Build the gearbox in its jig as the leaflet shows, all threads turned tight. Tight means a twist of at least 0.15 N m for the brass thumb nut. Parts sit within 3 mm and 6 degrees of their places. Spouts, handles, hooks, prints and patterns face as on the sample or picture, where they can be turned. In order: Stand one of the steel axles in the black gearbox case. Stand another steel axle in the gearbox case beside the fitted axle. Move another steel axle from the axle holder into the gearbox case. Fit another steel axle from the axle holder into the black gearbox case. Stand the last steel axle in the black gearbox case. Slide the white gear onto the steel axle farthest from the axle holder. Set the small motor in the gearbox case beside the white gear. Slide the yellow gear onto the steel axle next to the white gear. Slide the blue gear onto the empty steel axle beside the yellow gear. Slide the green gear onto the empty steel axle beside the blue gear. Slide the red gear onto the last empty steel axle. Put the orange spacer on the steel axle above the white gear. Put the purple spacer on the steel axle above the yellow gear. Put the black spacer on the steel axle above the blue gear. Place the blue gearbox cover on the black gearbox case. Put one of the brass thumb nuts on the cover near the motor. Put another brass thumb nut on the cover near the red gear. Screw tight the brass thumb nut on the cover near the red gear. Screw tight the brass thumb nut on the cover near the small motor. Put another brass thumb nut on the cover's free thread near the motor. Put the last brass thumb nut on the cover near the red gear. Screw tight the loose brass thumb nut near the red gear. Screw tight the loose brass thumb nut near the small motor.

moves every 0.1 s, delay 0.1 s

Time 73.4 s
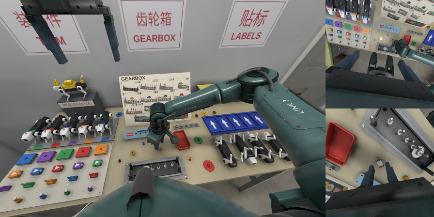C542 R494623318499600500447500415031e565540318 L457524316500600499599500514110e406482262 E492542

hold
hold
hold
R498504501500495500500
R495510503500491500500
R494516503499490500500
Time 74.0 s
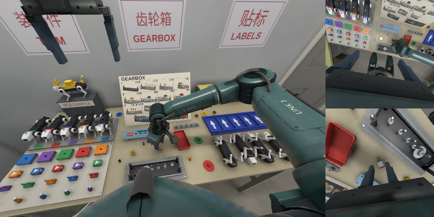C542 R494625319500600500451500413031e563542319 L457524316500600499599500514110e406482262 E492542

R495519503499490499500
R498518502500494499500
R499515500
R500508500
hold
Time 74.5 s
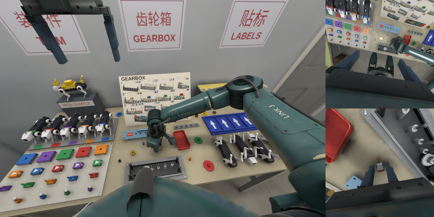C542 R492633320501600500461500408031e560547319 L457524316500600499599500514110e406482262 E492542

R500500500500499500500
R500500500500499500469
hold
hold
hold
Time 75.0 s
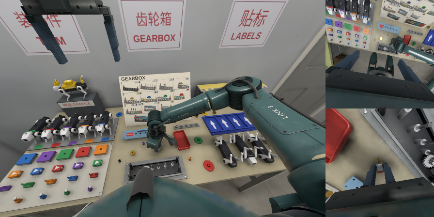C542 R492633320501600500462500408020e560547319 L457524316500600499599500514110e406482262 E492542

hold
hold
R500487500500499501500
R499472499500496501500
R497458495500492500500e503473501 Le500501500
R493451490500489500500e499470500
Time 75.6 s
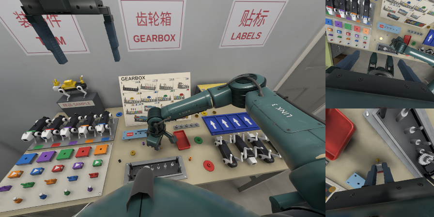C542 R492625319500600500466500406019e562540319 L457524316500600499599500514110e406482262 E492542

R487456483500488500500e493473499
R482468475500487500500e484481499
R475481464500485499500e475491500
R470491458500485500500e467497500
R471505459500486500500e462503498
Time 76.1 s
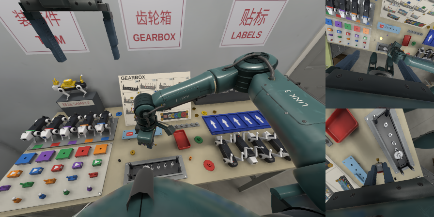C542 R484607308501600501487501401019e555531319 L457523316500600499599500514110e406482262 E492542

R476516465499487500500
R483527475499489500500
R489532485500491501500
R494528492500494501500
R497520496500496501500
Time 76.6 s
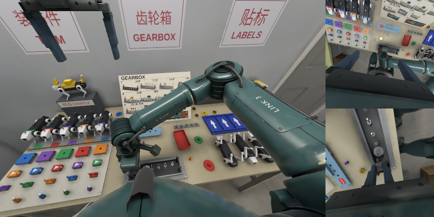C542 R473617292501600501510500401019e539537317 L457523316500600499599500514110e406481262 E492542

R499510499
R500503500
hold
hold
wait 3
R500501500498500501500
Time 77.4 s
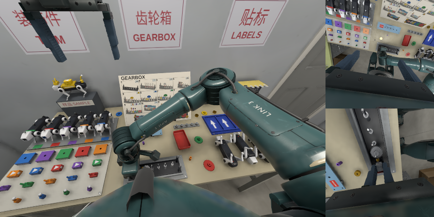C542 R472622291500600501514501401019e537540317 L457523316500600499599500514110e406481262 E492542

R499503500493500503500
R499504500490500505500
R500505500489500506500
R500505500492500505500
R500505499
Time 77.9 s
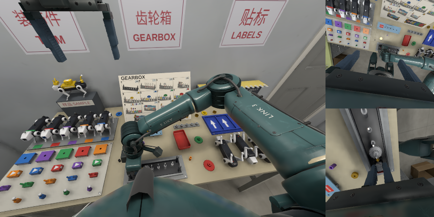C542 R472624291492599486514487402019e543545318 L457523316500600499599500514110e406482262 E492542

R499504500
R500503500
R502501502
R503500503
R502500503501500499500
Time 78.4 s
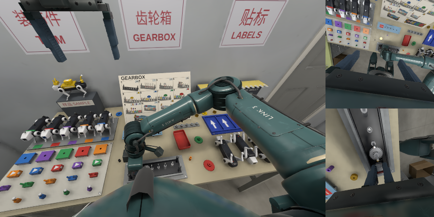C542 R472625291491598485514486402019e546547318 L457523316500600499599500514110e406482262 E492542

R501500502502500498500
R501501502505500497500
R500501502508500496500
R500502501509500495500
R500502501509500496500
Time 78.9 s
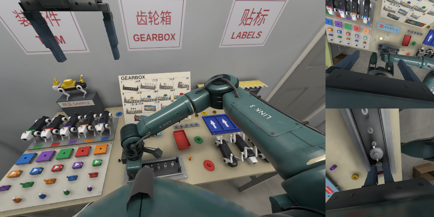C542 R472626291496600492514493401019e542545318 L457523316500600499599500514110e406482262 E492542

R500503501507500497500
R499504500
R499504500
R499504500
R500504500
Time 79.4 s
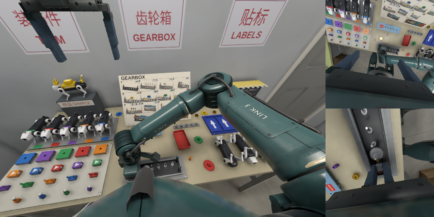C542 R472627291500600500514500401019e537543317 L457523316500600499599501514110e406482262 E492542

hold
hold
R500505500
R500507500
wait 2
R500503500
R500501500500500500510
R500500500500500500508
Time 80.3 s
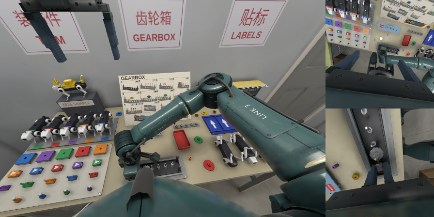C542 R472627291500600500514500401019e537544317 L457523316500600499599500514110e406482262 E492542

hold
hold
hold
hold
R500487501500502500500
R502473502500505501500
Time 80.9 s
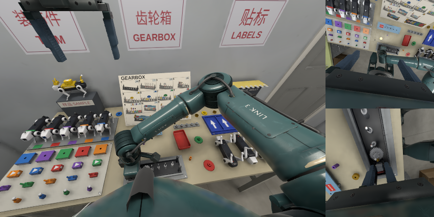C542 R472627291500600500514500401027e537544317 L457523316500600499599500514110e406481262 E492542

R508467508500511502500
R516467516500517503500
R527471527500524504500
R535478535500528505500e554483501
R540484540501529505500
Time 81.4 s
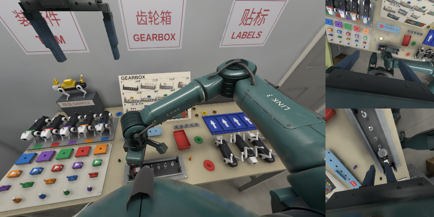C542 R479611298495600501488500401027e551534319 L457523316500600499599500514110e406482262 E492542

R542489542502529504500
R542493542502529504500
R543495543503529504500
R544496543504528504500
R544497543504528503500e539497483
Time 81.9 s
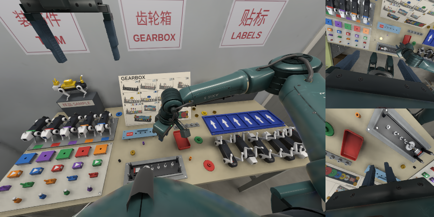C542 R501605321488599509437499422027e581531314 L457523316500600499599500514110e406482262 E492542

R545499543504528502500
R545499544504528502500
R545501544505529502500
R545502544505529501500
R545503543505528500500
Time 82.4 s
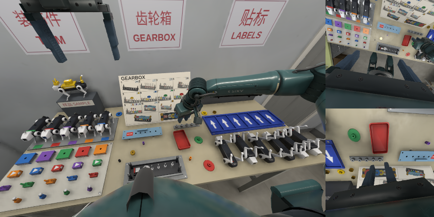C542 R526604345491597522406499465027e598532305 L457523316500600499599500514110e406482262 E492542

R546503543505528500500e508500494
R546506542506528500500
R546508542506528499500
R545513541505528498500
R543517539505528498500
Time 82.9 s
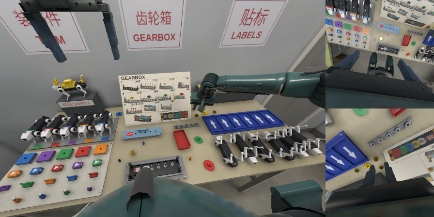C542 R553607371507594533403499524027e601535304 L457523316500600499599500514110e406482262 E492542

R536523532505525498500
R528528525504521498500
R517526515503514498500
R507520507502508499500
R502510502
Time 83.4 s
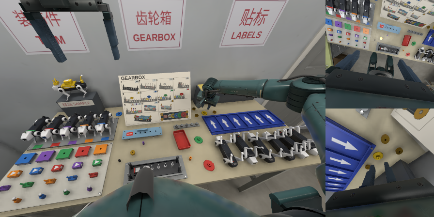C542 R569620385523591533419499559027e595543308 L457523316500600499599500514110e406481262 E492542

R500503500
R499500500
hold
hold
hold
R503510503
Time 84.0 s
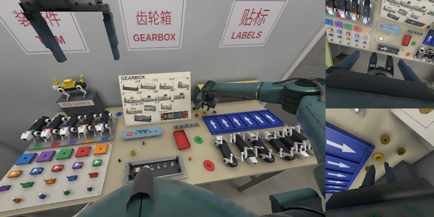C542 R569621385524591533420499560027e595543308 L457523316500600499599500514110e406482262 E492542

R505520505
R504523504e491509505
R502519502
R501511500
hold
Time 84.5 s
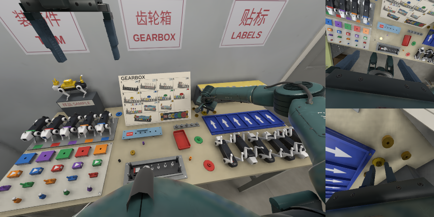C542 R571631387524591533420499560027e591547310 L457523316500600499599500514110e406482262 E492542

hold
R500499500500500500473
hold
R500500500
hold
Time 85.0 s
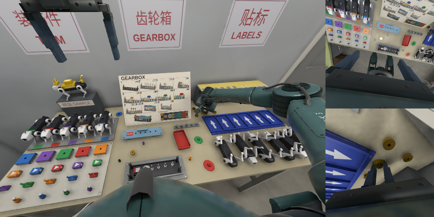C542 R571631387524591533420499560013e591547310 L457523316500600499599500514110e406482262 E492542

hold
hold
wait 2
R498489499500497500500
R494479495500492500500
R485474485500482500500
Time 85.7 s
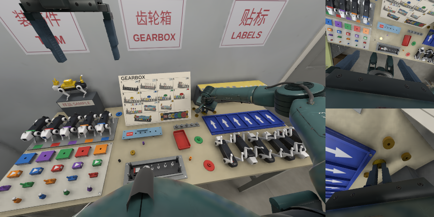C542 R570628386522591534418499557012e592546309 L457523316500600499599500514110e406482262 E492542

R475475474499473500500
R467479465499468500500
R462484460500465500500
R460488457500464500500
R459490456499464500500e513492488
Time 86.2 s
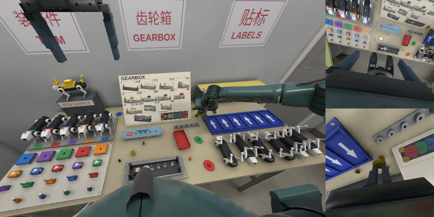C542 R554617369502591541400500506012e605539301 L457523316500600499599500514110e406482262 E492542

R459492455499464500500e508492492
R459493454499464501500e507493493
R459494453499464501500
R459494453499464500500
R458495452499465500500
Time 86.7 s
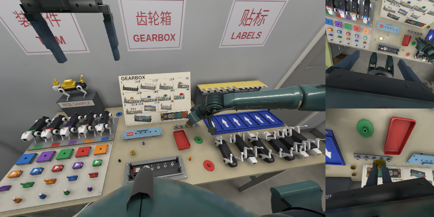C542 R532612344476591533419500442012e610535297 L457523316500600499599501514110e406482262 E492542

R459496452500465500500
R459496451500464501500e486494512
R459497451499465501500e478493517
R460498450499465500500
R461500451499466500500
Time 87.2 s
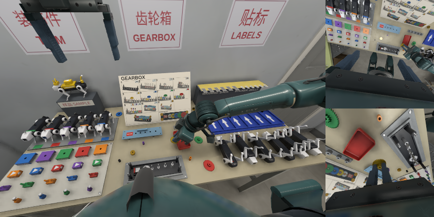C542 R510610317461591511472500404012e603533302 L457523316500600499599500514110e406482262 E492542

R465502454500469500500
R469504460500474500500
R478507471499482501500e472501514
R487508483499489501500e481503508
R494506492500495500500
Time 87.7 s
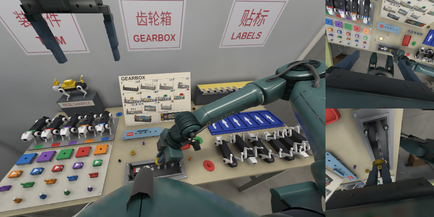C542 R494613296460591491520499402012e586534313 L457524316500600499599500514110e406482262 E492542

R498502498
hold
R501499501500500500500
hold
R500500500
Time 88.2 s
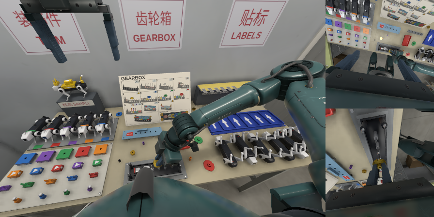C542 R493614295461592490523499403012e583534314 L457523316500600499599500514110e406482262 E492542

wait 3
R498500500
R495501499
R494501499
R494500499
R495500499
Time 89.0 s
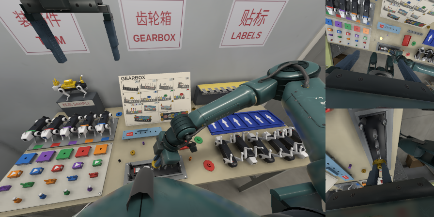C542 R492614294461592490523499403012e581535314 L457523316500600499599500514110e406482262 E492542

R495501498
R494501498
R494501499
R495501499
R495502499
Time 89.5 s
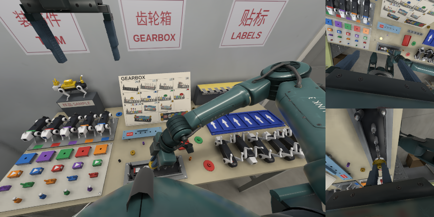C542 R489614294461592490523499403012e578535316 L457523316500600499599500514110e406482262 E492542

R496503499
R498504500
R500505500
R500506500
R500506499
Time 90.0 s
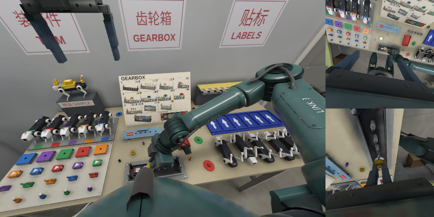C542 R487616293461592490523499403012e576537316 L457523316500600499599500514110e406482262 E492542

R500506500
R500506500
R500506500
R500506500
R500506500
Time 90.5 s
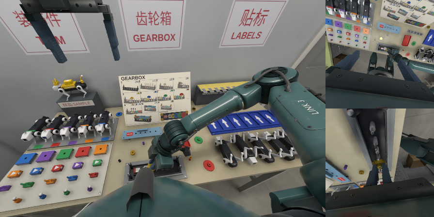C542 R487619293461592490523499403012e575539316 L457523316500600499599500514110e406482262 E492542

R500505500
R500505500
R500506500
R500506500
R500505500e499500501
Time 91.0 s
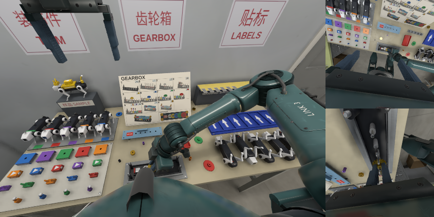C542 R487623293461592490523499403012e575542317 L457523316500600499599500514110e406482262 E492542

R500505500
R500506500
hold
R500500500
hold
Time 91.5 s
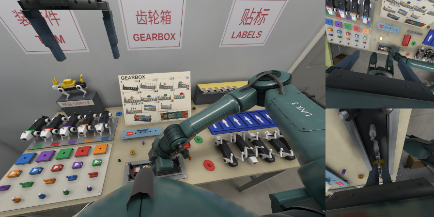C542 R487624293461591490523499403012e574542317 L457522316500600499599500514110e407481262 E492542

hold
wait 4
R500500500500500500510
R500501500500500500509
hold
R500500500
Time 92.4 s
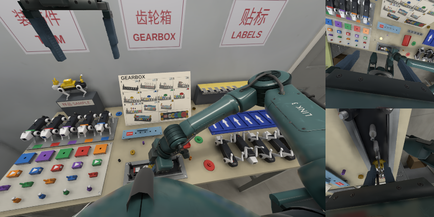C542 R487624293461592490523499403021e574542317 L457522316500600499599500514110e407481262 E492542

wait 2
R500488500 L486501498500498500460
R501475500 L469503495499495500460
R504468502501500498500 L452509492499491499460e469511481
R510466504501500495500 L443515491499488499460e464516476
R524467509502500492500 L440520490498486499460e463521476
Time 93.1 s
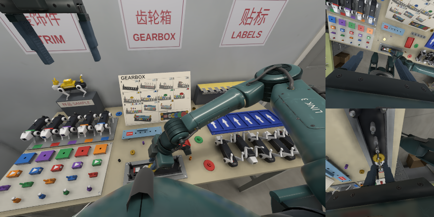C542 R489613294463592491522500403021e577532316 L441525313501600498597500524082e394486254 E492542

R538471515502500490500 L440524490498485500460e465524476
R550476519502500488500 L442527490498485500460e467526477
R556482521503500487500 L443528491498485500467e467535481
R560487522503500487500 L443530491498485499500
R560491522502500487500 L444533491498485499500
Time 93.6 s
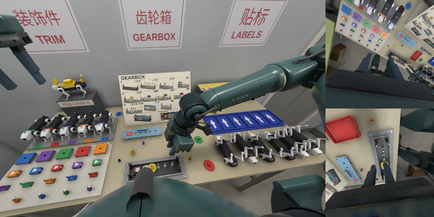C542 R512599303482598496522500402021e596521305 L409539308503600495586500550037e376503243 E492542

R556496520502500488500e529497477 L447535491499485500500
R549502518502500490500e523499481 L449538492499485500500e482537482
R533508513502500493500 L452542493498485499500
R519511508501500495500 L455546493498485499500
R509508503 L465546495499487499500
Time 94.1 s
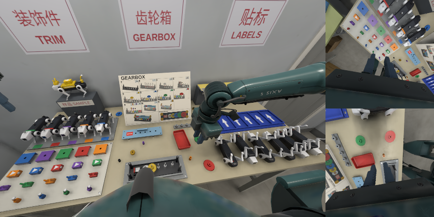C542 R536600312498600500522500402021e607522296 L381560303507600494569500573027e366523233 E492542

L476544497500489500500e495524491
L486534498500492500500e496521495
L493523499500496500500e498512497
R500500501 L497512500500498500500
hold
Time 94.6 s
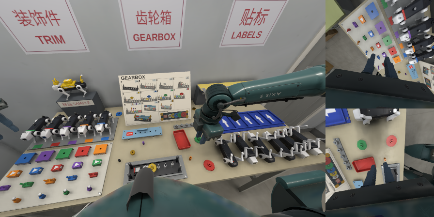C542 R538601312500600500522500402021e607522296 L372579301509599494557500582027e365531230 E492542

hold
hold
hold
B500500494
B500500483
B500500470
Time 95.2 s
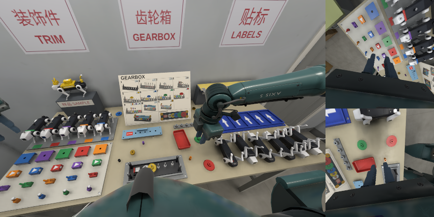C542 R538601313500600500522500402021e608522295 L372579302509599494557500582027e365531231 E492542

B500499458
B501499448
B501499439
B500500432
B500500428
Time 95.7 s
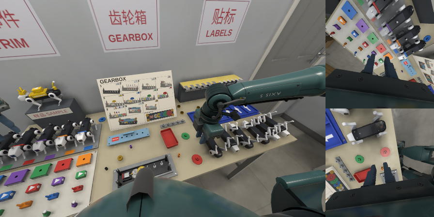C542 R538601312500600500522500402021e607522296 L372579302509599494557500582027e365531230 E492542

B500499425
B501499424
B501499425
B501499428
B500499434
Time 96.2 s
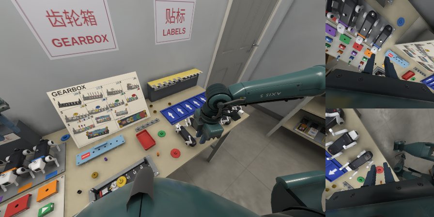C542 R538601312500600500522500402021e607522296 L372579302509599494557500582027e365531230 E492542

B500500442
B500500451
B500500461
B500499473
B500499485
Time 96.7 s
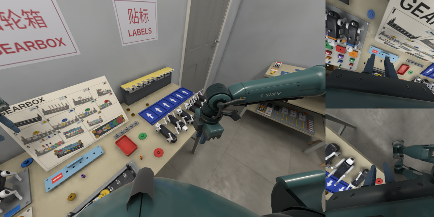C542 R538601312500600500522500402021e608522295 L372579302509599494557500582027e365531231 E492542

hold
hold
hold
hold
hold
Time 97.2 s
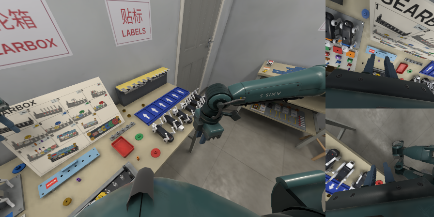C542 R538601313500600500522500402021e607522296 L372579302509599494557500582027e365531230 E492542

L490498492501501501500
L480496483501501502500
L475500474502501503500
L472505471502502503500
L464503475503504504500
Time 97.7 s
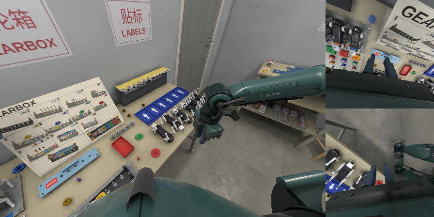C542 R538601313500600500522500402021e607522296 L363578293506600497558499582027e364536223 E492542

L457499482503505505500
L454502488502504504500
L454509492501503502500
L461521496500501501500
L470532501499499500500
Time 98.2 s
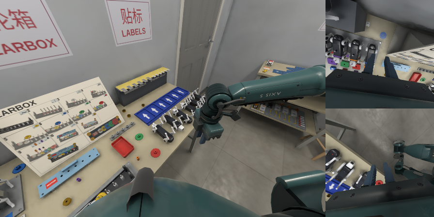C542 R538601313500600500522500402021e607522296 L340581285501600501563499577027e365542216 E492542

L481543506498497498500
L489548510498497497500
L496547512498497498500
L500544513498497498500
Re500500500 L502538512498497498500e500501524
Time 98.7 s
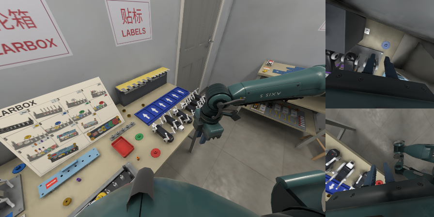C542 R538601313500600500522500402021e607522296 L333607290505600496559500581027e364538227 E492542

L503532510499498498500
L504525508499498498500
L503517507
L502515506500499500500
L502514504500499499500
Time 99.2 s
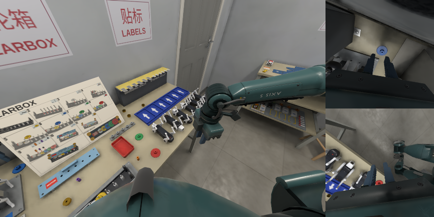C542 R538601312500600500522500402021e607522296 L334619294508600494557500582027e365539235 E492542

L502509503
hold
hold
hold
hold
L503511500499500500500
